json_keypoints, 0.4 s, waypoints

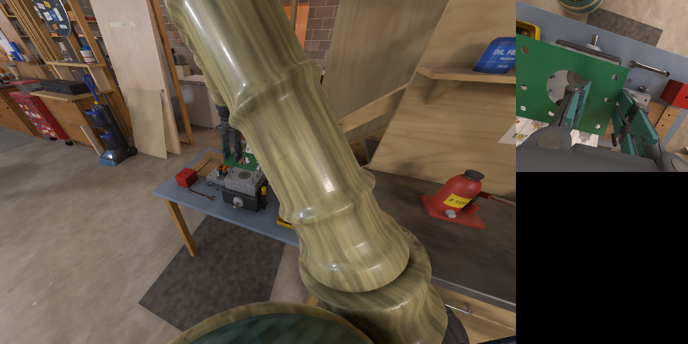R 748 -301 256, 0 0 -100, 82 58 0, 45. Base. Head -32 38. Camera 123 -46 682, 67 -42 -62, -53 -85 0
{"arm": {"points": [748.7, -301.2, 375.7, 722.0, -319.4, 255.7, 774.7, -282.2, 255.7]}, "base": [0.0, 0.0, 0.000], "head": [-0.560, 0.663]}

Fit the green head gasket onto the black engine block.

{"arm": {"points": [748.8, -300.5, 365.7, 726.2, -316.2, 245.7, 771.2, -284.3, 245.7]}, "base": [-0.1, 0.0, 0.000], "head": [-0.557, 0.662]}
